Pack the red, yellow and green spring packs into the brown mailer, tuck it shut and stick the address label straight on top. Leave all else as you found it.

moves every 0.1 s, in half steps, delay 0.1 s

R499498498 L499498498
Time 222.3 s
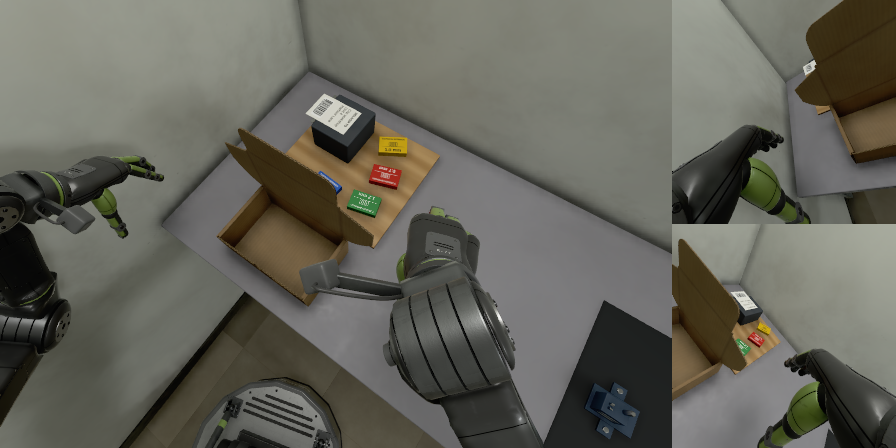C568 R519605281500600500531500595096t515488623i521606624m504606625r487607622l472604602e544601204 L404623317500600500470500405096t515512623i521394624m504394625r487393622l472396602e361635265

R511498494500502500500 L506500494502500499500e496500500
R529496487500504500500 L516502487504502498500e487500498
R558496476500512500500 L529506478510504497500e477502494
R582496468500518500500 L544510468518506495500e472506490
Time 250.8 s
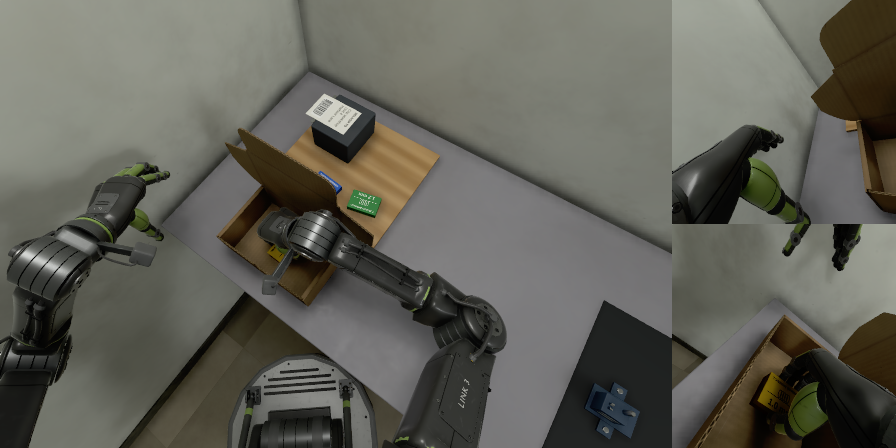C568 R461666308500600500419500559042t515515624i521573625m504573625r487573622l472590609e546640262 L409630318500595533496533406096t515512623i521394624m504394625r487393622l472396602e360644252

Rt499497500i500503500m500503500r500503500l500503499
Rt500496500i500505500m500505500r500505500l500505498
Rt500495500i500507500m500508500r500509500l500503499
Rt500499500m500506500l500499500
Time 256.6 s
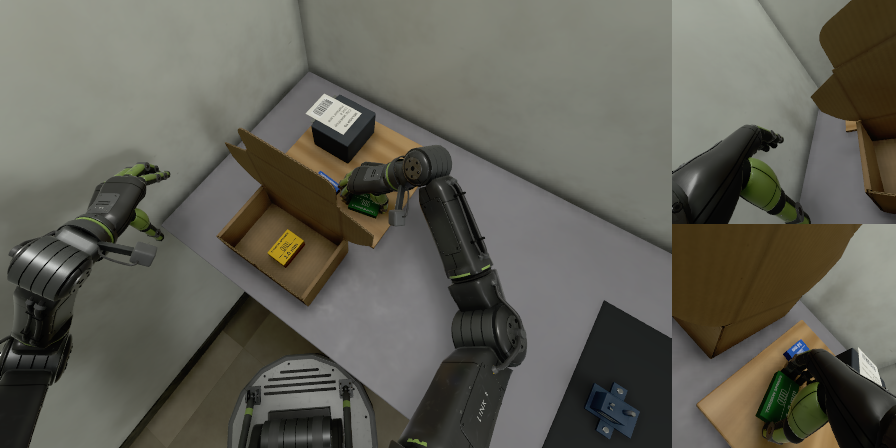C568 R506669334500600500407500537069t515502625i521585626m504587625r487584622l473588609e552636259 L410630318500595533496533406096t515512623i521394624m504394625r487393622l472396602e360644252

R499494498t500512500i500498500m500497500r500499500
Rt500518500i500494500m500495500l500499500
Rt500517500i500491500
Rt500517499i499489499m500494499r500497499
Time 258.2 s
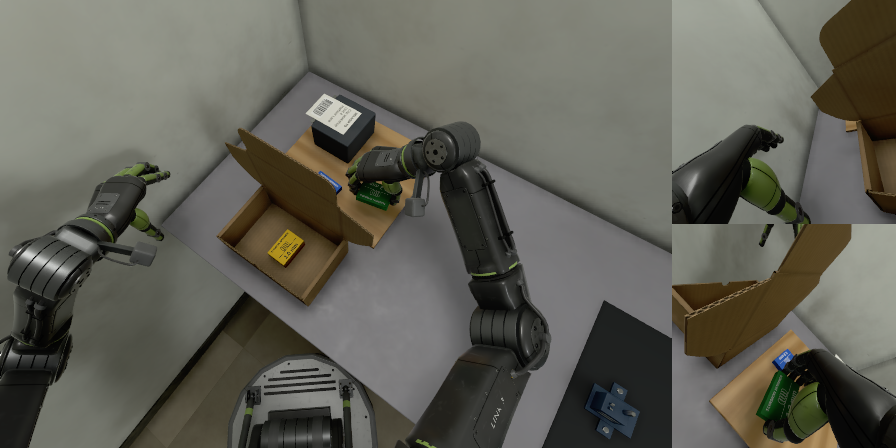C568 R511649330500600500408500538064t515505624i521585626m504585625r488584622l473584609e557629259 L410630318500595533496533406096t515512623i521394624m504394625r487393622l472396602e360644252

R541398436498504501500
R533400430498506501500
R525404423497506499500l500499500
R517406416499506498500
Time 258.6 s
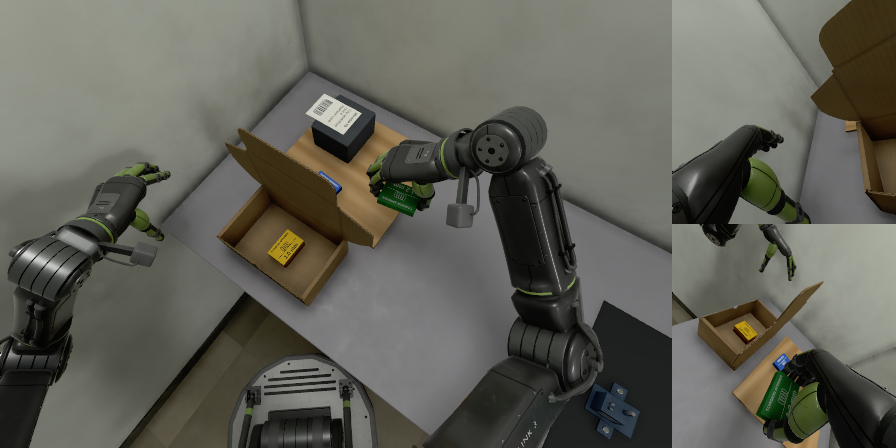C568 R521625316501600499409501542064t515505624i521585626m504585625r488584622l473583609e567620253 L410630318500595533496533406096t515512623i521394624m504394625r487393622l472396602e360644252

R502416409500508500500
R484426402498508501500
R456450403498510501500
R426476412498510501500
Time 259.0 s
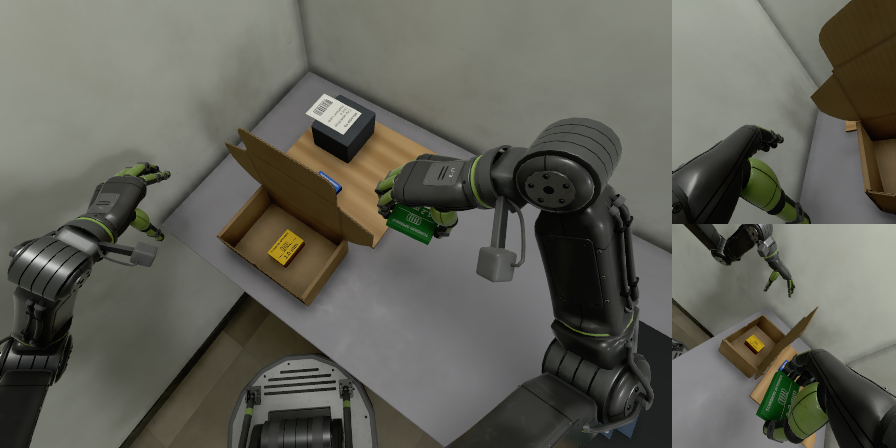C568 R521609296501600499412501548064t515505624i521585626m504585625r488584622l473582609e573613246 L410630318500595533496533406096t515512623i521394624m504394625r487393622l472396602e360644252

R406508437498508501500
R393534464501508502500
R389554491501508502500
R394564509499506503500
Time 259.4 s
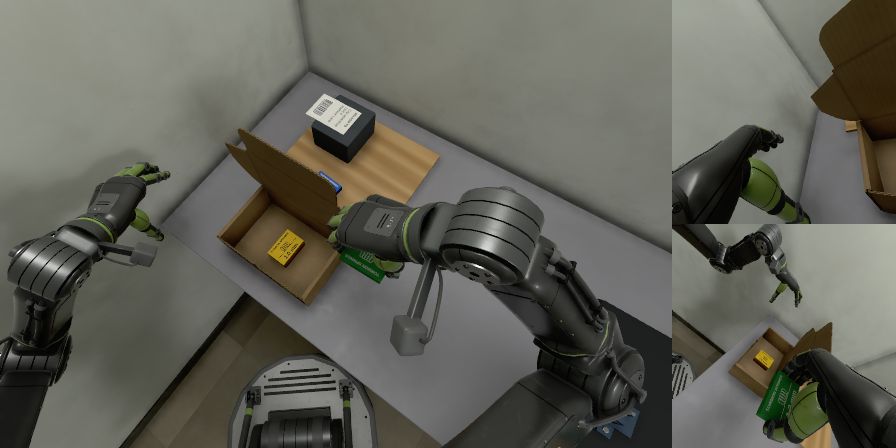C568 R501613285501600500416501554064t515506624i521585626m504585625r488584622l473582609e572613248 L410630318500595533496533406096t515512623i521394624m504394625r487393622l472396602e360644252

R400568526499504503500
R407570538501504502500
R413572548503504501500
R416572556
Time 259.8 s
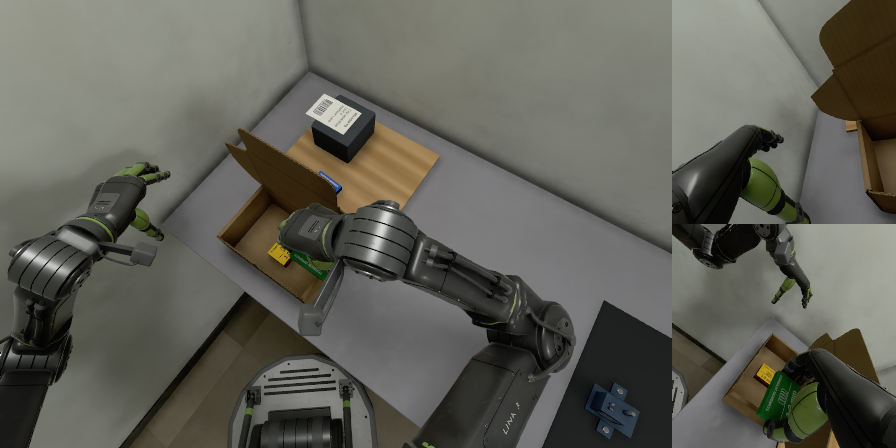C568 R482626290500600499417501556064t515506624i521585626m504585625r488584622l472582609e561621259 L410630318500595533496533406096t515512623i521394624m504394625r487393622l472396602e360644252

R424570563503502501500
R433566562503504501500
R448554552
R464538539
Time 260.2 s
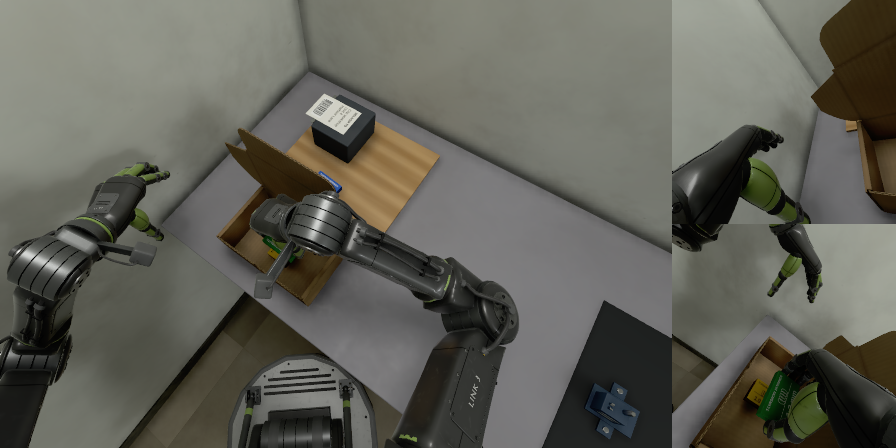C568 R466641302500600500419500558064t515506624i521585626m504585625r488584622l472582609e548630266 L409630318500595533496533406096t515512623i521394624m504394625r487393622l472396602e360644252

R483520523
hold
hold
hold
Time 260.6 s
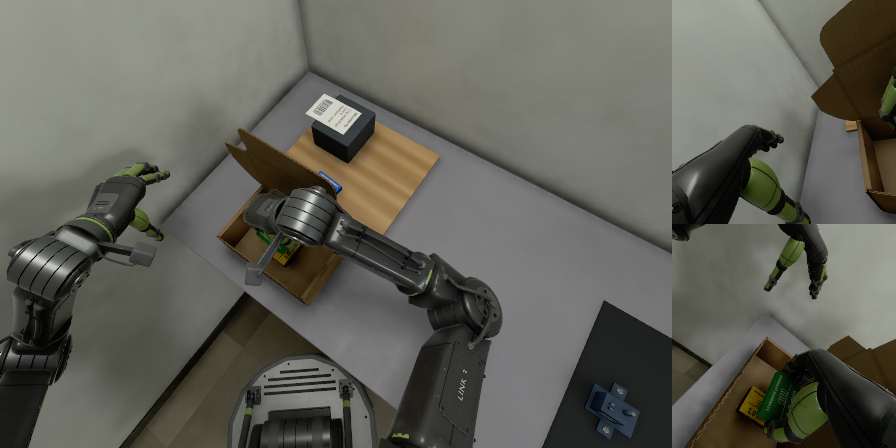C568 R461646307500600500419500558064t515506624i521585626m504585625r488584622l472582609e543632268 L409630318500595533496533406096t515512623i521394624m504394625r487393622l472396602e360644252

hold
R504516500
R504536500
R504548498
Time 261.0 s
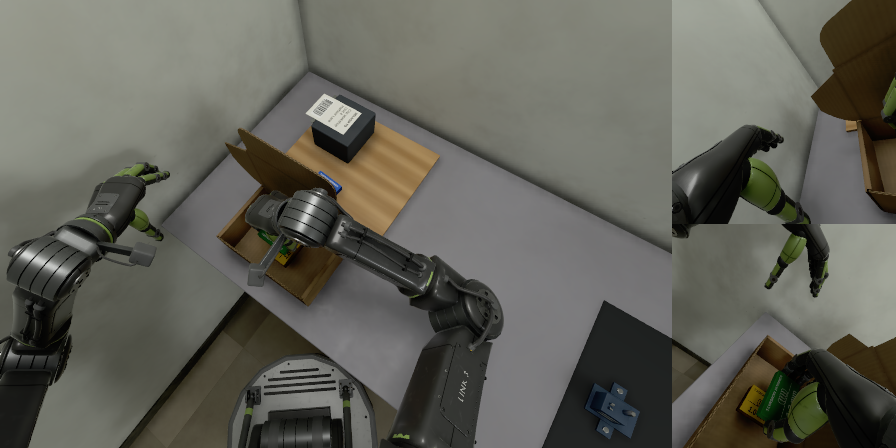C568 R461648307500600500419500558064t515506624i521585626m504585625r488584622l472582609e544633267 L409630318500595533496533406096t515512623i521394624m504394625r487393622l472396602e360644252

R502550499
R501544497
R501534497
R499522498t498517499i501490499r500497500l500499500
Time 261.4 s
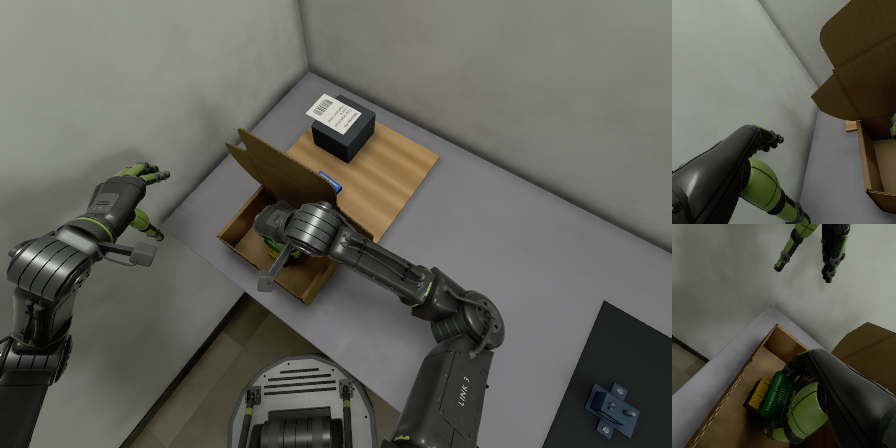C568 R462659307500600500419500558064t515506624i521585626m504585625r488584622l473582609e545638263 L409630318500595533496533406096t515512623i521394624m504394625r487393622l472396602e360644252

R499514498t499513500i501493500m500496500r500498500
R499508498t500504500i500498500m500499500r500499500
Rt501499500i499501500m500501500r500501500l500502500
Rt501497500i499503500m500503500r500503500l500504500
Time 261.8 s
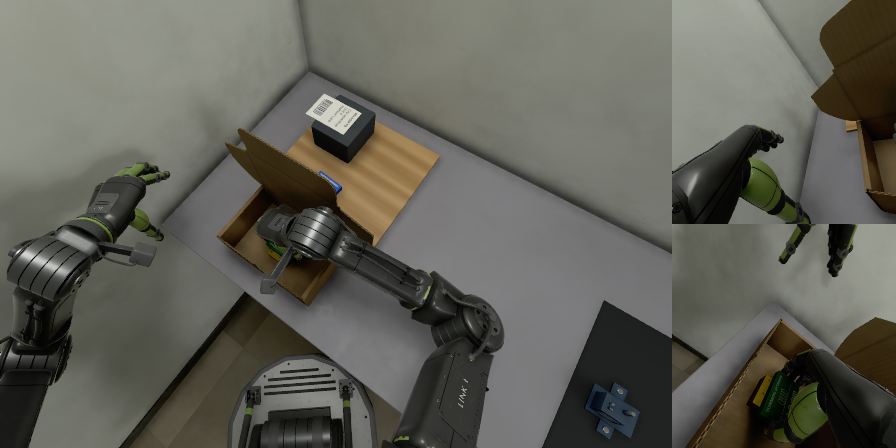C568 R462662308500600500419500558066t515504624i521585626m504585625r487585622l472582609e545640262 L409630318500595533496533406096t515512623i521394624m504394625r487393622l472396602e360644252

Rt500496500i500505500m500505500r500505500l500506500
Rt500495500i500507500m500507500r500508500l501509499
Rt500498500
hold
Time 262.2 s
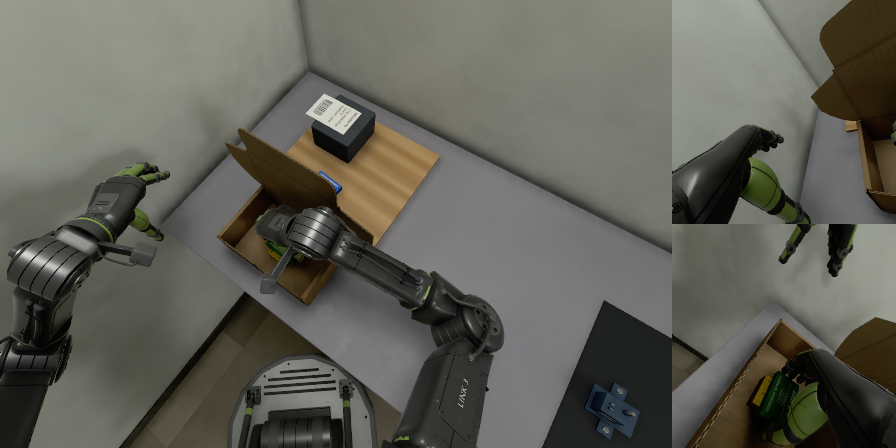C568 R462662308500600500419500558078t515499624i521592626m504592626r487592622l473591608e545640262 L409630318500595533496533406096t515512623i521394624m504394625r487393622l472396602e360644252

Rt500502500l499503499
Rt500501500l499502499
hold
hold
R501488497 L495510491504496498500
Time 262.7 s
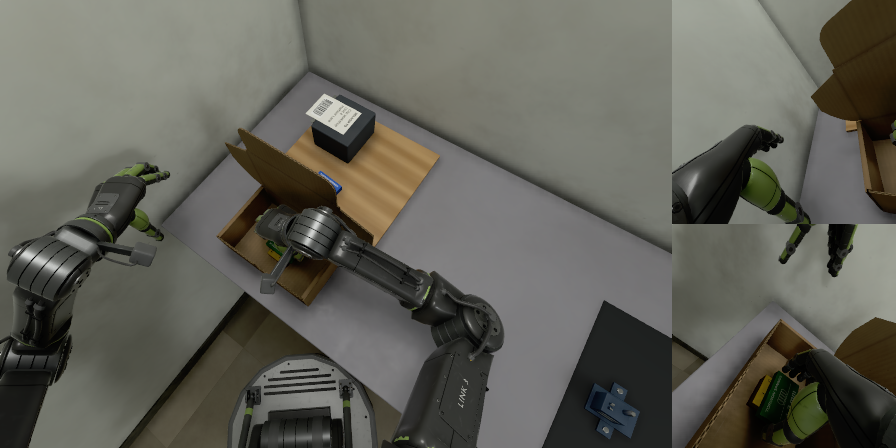C568 R462662308500600500419500558078t515500624i521593626m504593625r487594622l472595607e545640262 L409630318500595533496533406096t515512623i521394624m504394625r487393622l472396602e360644252

R501474497l500499501 L490524485507492496500
R501450497 L490526476512480498500
R497430495498502501500l501500500 L497518465516470501500
R488412477498508501500l500501500 L517508439514470501500
